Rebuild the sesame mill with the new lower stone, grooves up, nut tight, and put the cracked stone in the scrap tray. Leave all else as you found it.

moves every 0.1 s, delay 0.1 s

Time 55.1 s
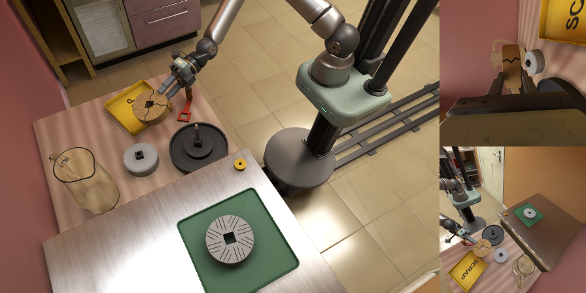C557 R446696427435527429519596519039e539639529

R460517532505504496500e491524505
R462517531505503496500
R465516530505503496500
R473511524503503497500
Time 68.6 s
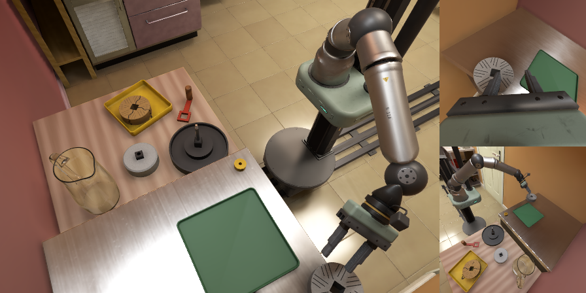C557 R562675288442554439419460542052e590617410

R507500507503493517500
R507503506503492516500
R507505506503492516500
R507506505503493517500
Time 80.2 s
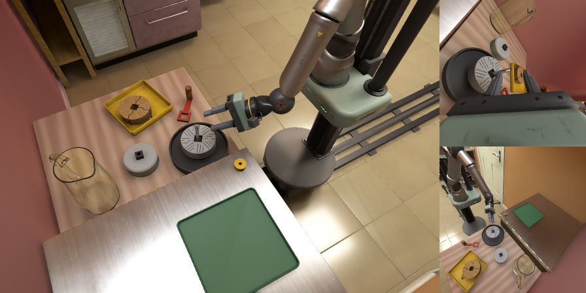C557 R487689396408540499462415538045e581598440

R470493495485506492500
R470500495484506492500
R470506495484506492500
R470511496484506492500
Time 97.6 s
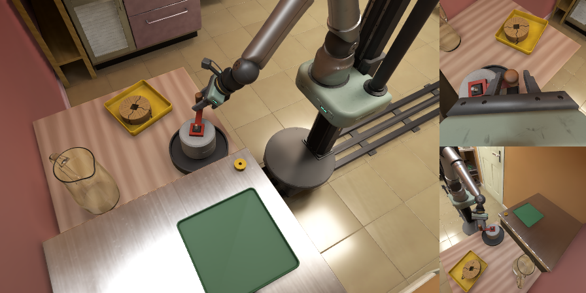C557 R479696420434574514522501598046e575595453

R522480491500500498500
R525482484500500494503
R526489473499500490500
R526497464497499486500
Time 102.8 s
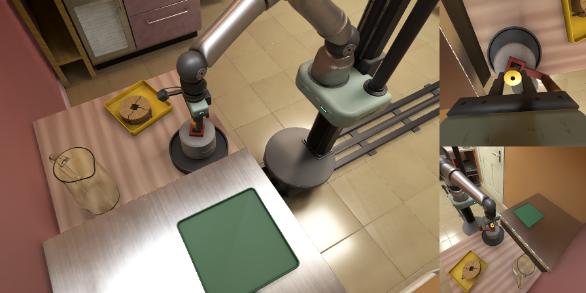C557 R479693396499600500463500593035e545613456

hold
hold
R500506499
R501511499500500501500
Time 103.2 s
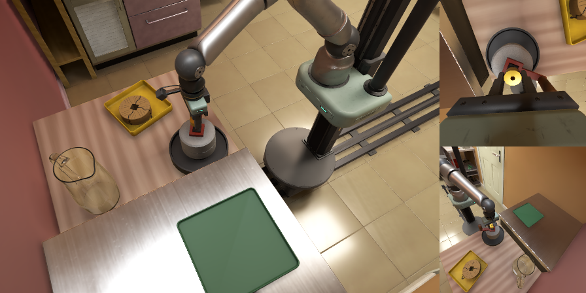C557 R479693396499600500463500593035e544613456

R501511499
R500508499
R500507500
R500507500
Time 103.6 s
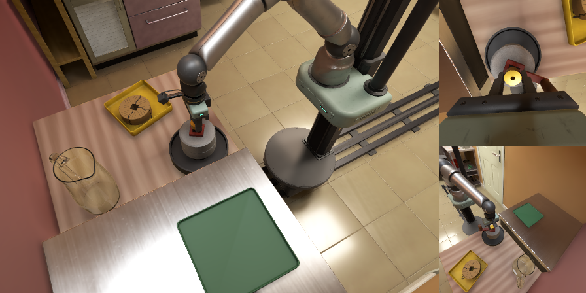C557 R479697396498600500463499593035e544614456

R500504500
hold
R500501499
hold
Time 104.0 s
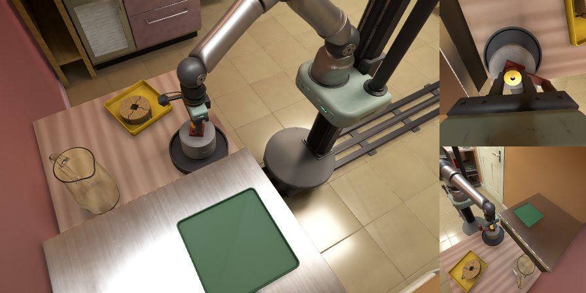C557 R479699396498600500463500593035e543614456

hold
R500501499500515500500
R500501499500532500500
R500501499499544500500
R500501499499552500500
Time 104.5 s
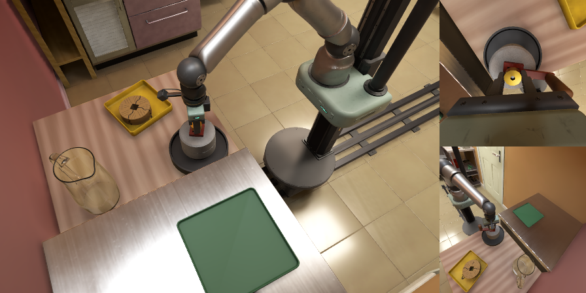C557 R479699396498600500494500600035e544614454

R500501499499555500500
R500501499498555500500
R500501499498555501500
R500501499498555501500
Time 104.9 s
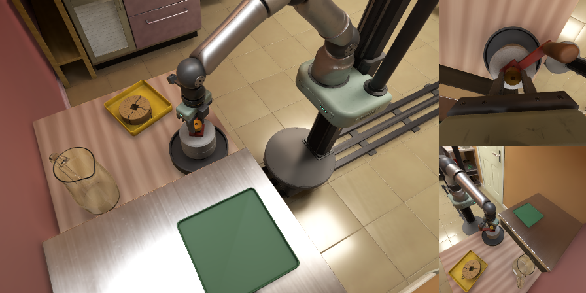C557 R479699396499600501576500565035e548613448

R500501498498555501500
R500501498497555501500
R500501498497555502500
R500501499498555502500
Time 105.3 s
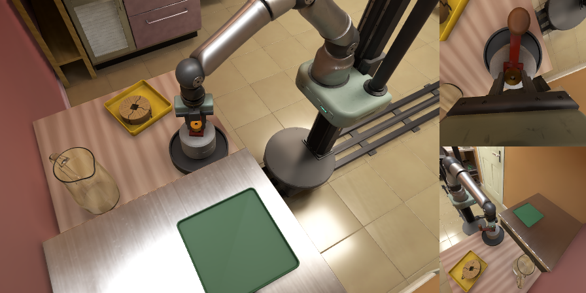C557 R479699396500600501600500497035e550613445

R500501499498555502500
R500501499498555502500
R500501499499555502500
R500501499499556502500e512499485
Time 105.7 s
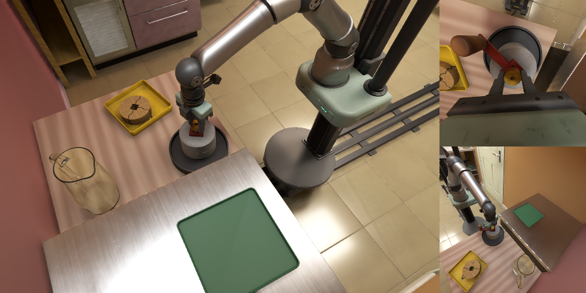C557 R479699396500600500565500424035e553613440

R500501499499555502500
R500501499499555502500
R500501499499555502500
R500501499499555501500
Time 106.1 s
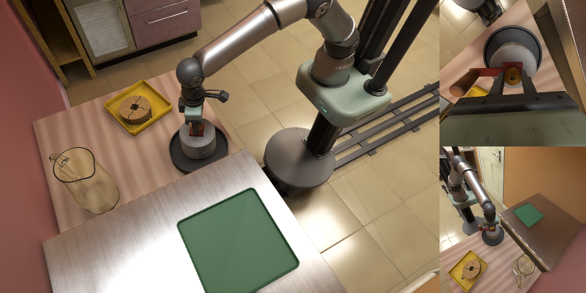C557 R479699396499600500476500403035e558613433

R500501499499555501500
R500501499499555501500
R500501499499555501500
R500501499498555501500
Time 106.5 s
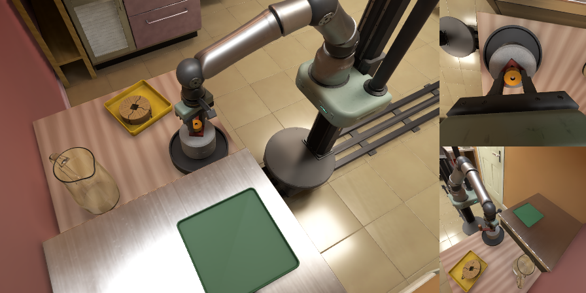C557 R479699396499600501412500453035e560615428

R500501499498555501500
R500501499498555502500
R500501499498555502500
R500501499498554502500
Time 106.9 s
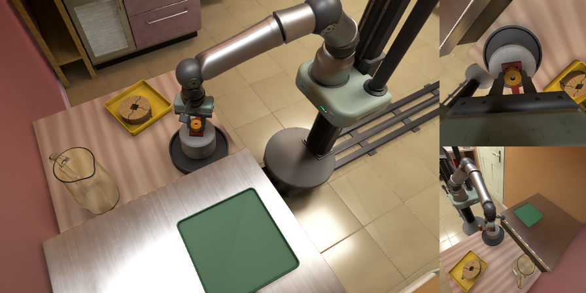C557 R479699396500600501406500534035e563618423

R500501499499547502500
R500501499499537502500
R500501499499522502500
hold
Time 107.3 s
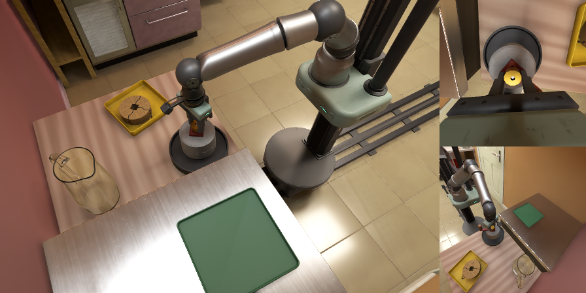C557 R479699396500600500436500577035e564619420

hold
hold
R500500500500500500500
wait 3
R500501499500484502514
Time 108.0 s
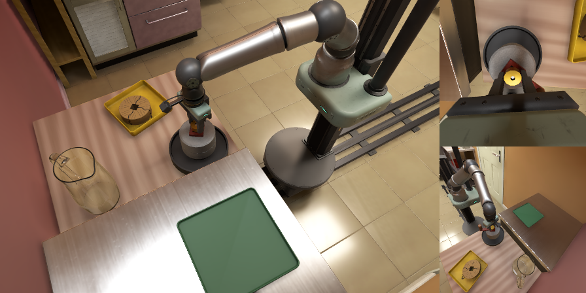C557 R479699396500600500439500579035e564620419

R500501499500467502500
R500501499501455501500
R500500500501449501500
R500500500501446500500
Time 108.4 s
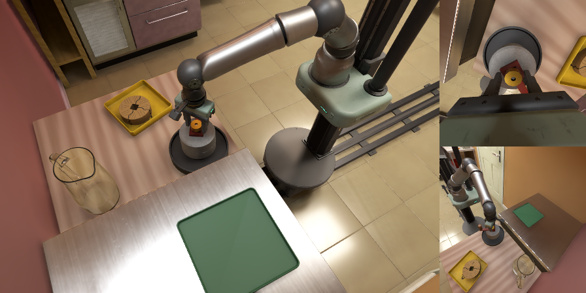C557 R479699396498600500407498538049e563618422

R500500501501445500500
R499500500501445500500
R500500500501445500500
R500500500501445500500
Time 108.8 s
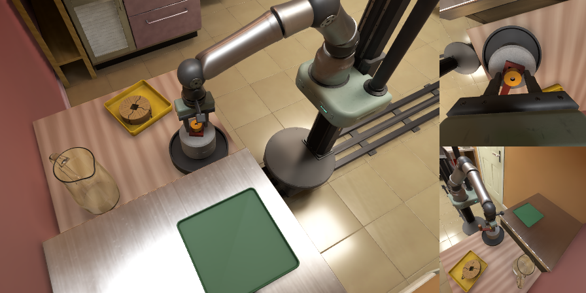C557 R479699396498600500410498456049e561615428

R500500501501446500500
R500500500501446500500
R500500500501445500500
R500500500501445500500
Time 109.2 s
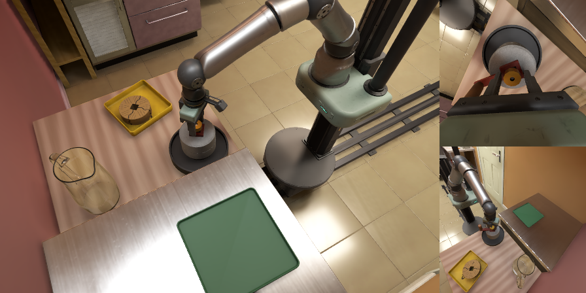C557 R479699396498600500482500402049e557613435

R500500500501445500500
R500500500501445500500
R500500500501446500500
R500500500501446500500
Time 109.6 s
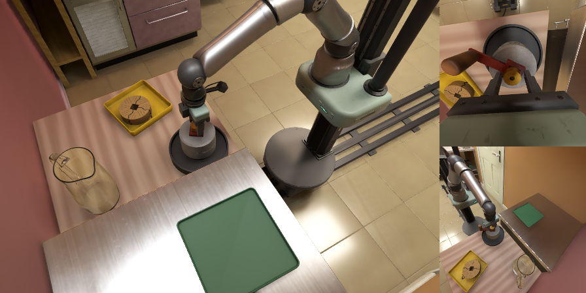C557 R479699396498600500561501421049e554612440

R500500500501445500500
R500500500501445500500
R500500500501445500500e494501507
R500500500501446500500
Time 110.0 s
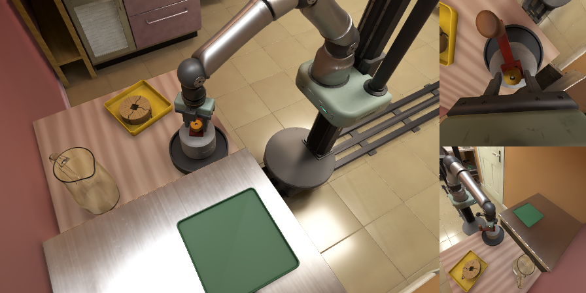C557 R479699396498600500598502482049e552612444

R500500500501446500500
R500500500501445500500
R500500500501445500500
R500500500501445500500
